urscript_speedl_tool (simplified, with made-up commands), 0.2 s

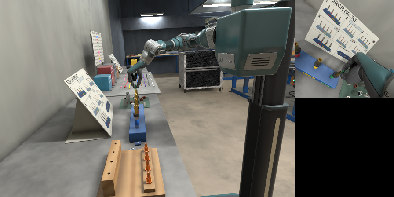R -78 213 965, 0 100 -1, -100 0 -6, 0, tips 15 37 124, 16 54 126, 7 44 69, -10 41 62, -21 40 56. Base. Camera 1180, -2 29 96, 100 5 0

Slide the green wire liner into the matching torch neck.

speedl(in_tool([0.000, 0.001, 0.015, 0.00, 0.00, 0.00]), a=5)
rq_move(255)
set_thumb([0.000, 0.000, 0.000])
set_index([0.000, 0.000, 0.000])
set_middle([0.000, 0.000, 0.000])
set_ring([0.000, 0.000, 0.000])
set_little([0.000, 0.000, 0.000])
set_base([0.000, 0.000, 0.00])
